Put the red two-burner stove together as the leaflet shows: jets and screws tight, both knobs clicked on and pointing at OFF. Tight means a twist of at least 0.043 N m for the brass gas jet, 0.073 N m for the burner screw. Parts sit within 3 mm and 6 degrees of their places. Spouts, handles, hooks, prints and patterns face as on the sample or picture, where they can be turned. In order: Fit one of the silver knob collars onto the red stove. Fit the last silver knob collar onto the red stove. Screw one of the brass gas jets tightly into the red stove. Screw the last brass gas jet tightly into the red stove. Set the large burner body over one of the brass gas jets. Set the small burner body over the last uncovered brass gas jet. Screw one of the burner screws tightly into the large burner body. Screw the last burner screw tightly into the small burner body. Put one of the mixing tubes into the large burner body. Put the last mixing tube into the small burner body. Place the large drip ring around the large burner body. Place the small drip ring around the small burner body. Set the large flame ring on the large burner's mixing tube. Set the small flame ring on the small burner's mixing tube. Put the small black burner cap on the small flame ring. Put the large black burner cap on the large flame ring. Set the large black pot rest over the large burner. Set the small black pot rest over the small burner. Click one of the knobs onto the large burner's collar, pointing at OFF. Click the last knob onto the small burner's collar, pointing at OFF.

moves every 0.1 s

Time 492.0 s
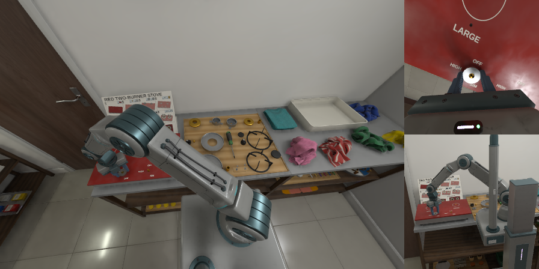C551 R393672323499600501579500561039e460561298

R501504500
hold
R500501500
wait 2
R500501500500500500519
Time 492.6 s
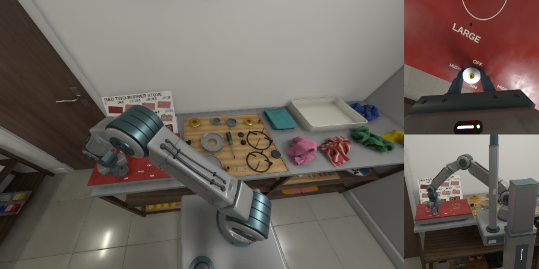C551 R393673323499600501579500561039e460561299

hold
hold
hold
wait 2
R501485501
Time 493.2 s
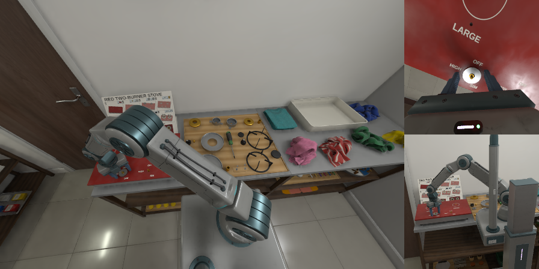C551 R393673323499600501579500561058e460561299

R504471502500499500500
R517467509500497500497
R533477517500494500500
R544488524500492500500
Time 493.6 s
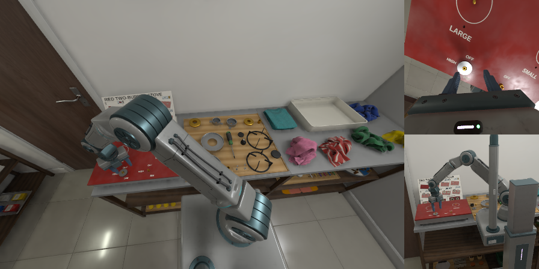C551 R400662326499600501577500564055e467553299

R548495525499491500500
R549499525499491500500
R549499527500491500500
R550499527500491499500
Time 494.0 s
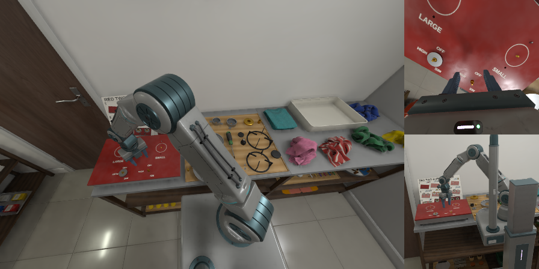C551 R420661336499600500568500573055e480545305

R549499526500491499500
R549500526500491500500
R549500526500491500500
R550500526500492500500
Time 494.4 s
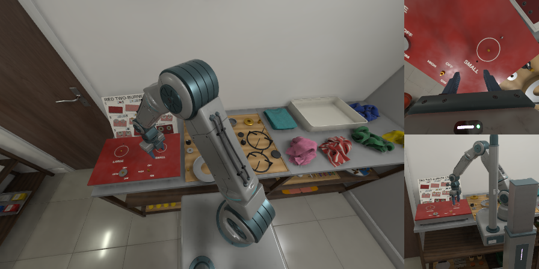C551 R440661347499600500558500582055e491541310

R549500526500492499500
R549500526500491499500
R549501527500491500500
R548507526500491500500
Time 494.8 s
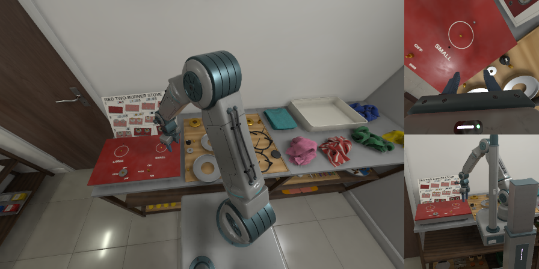C551 R460661358500600500547500588055e503538314

R546515524500492500500
R537526520500493499500
R528534515500495499500
R516537509
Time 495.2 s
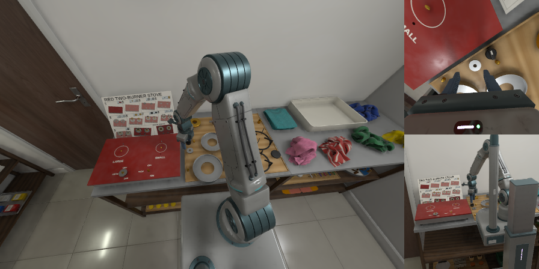C551 R476671366500600500538500592055e508542323

R508533504500499500500
R503524501
R501516500
R500511500
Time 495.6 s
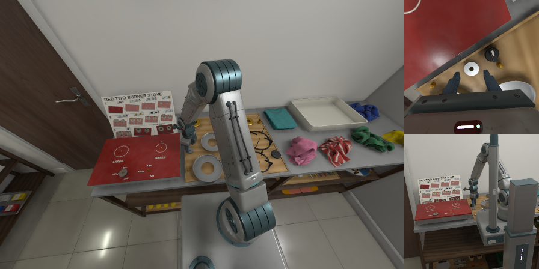C551 R478681367500600499537501593055e506548329

R500509500
R500505500
hold
hold
